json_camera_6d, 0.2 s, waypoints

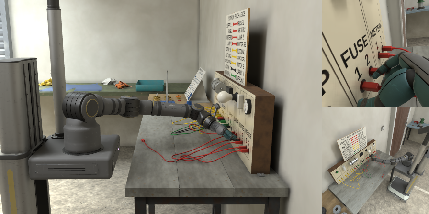R 319 134 1389, 84 54 7, -5 20 -98, 28, tips 12 11 104, 13 66 105, 5 36 62. Base. Camera 499, 0 -98 -21
{"arm": {"position": [0.319, 0.134, 1.389], "rotation": [0.541, -0.817, -0.201, -0.054, 0.205, -0.977], "gripper": 0.028, "thumb": [0.012, 0.011, 0.104], "index": [0.013, 0.066, 0.105], "middle": [0.005, 0.036, 0.062]}, "base": [0.000, 0.000, 0.000]}

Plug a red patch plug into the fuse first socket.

{"arm": {"position": [0.312, 0.132, 1.385], "rotation": [0.542, -0.816, -0.203, -0.056, 0.206, -0.977], "gripper": 0.031, "thumb": [0.012, 0.011, 0.104], "index": [0.012, 0.072, 0.105], "middle": [0.005, 0.036, 0.062]}, "base": [0.000, 0.000, 0.000]}
